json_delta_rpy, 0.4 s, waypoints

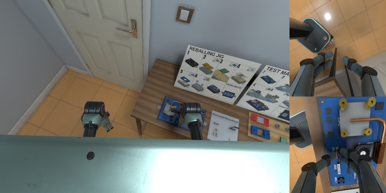R 355 -215 46, 7 -2 -100, 93 -36 8, 11, tips 0 -15 145, 12 13 147, -12 14 147. L 307 231 82, -3 3 -100, 77 64 -1, 24, tips 0 21 145, 12 -20 147, -12 -20 146. Base. Camera 113 2 872, 44 1 -90, 3 -100 0

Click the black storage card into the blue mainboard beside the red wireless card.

{"right": {"position": {"x": 0.7, "y": 0.2, "z": 1.6}, "grip": 0.12, "thumb": {"thumb_x": 0.0, "thumb_y": -1.9, "thumb_z": 0.0}, "index": {"index_x": 0.0, "index_y": 2.8, "index_z": 0.0}, "middle": {"middle_x": 0.0, "middle_y": 2.2, "middle_z": 0.0}}, "left": {"position": {"x": -0.1, "y": 0.0, "z": 0.0}, "thumb": {"thumb_x": 0.0, "thumb_y": 0.1, "thumb_z": 0.0}, "index": {"index_x": 0.0, "index_y": -0.2, "index_z": 0.2}, "middle": {"middle_x": 0.0, "middle_y": 0.3, "middle_z": 0.1}}}
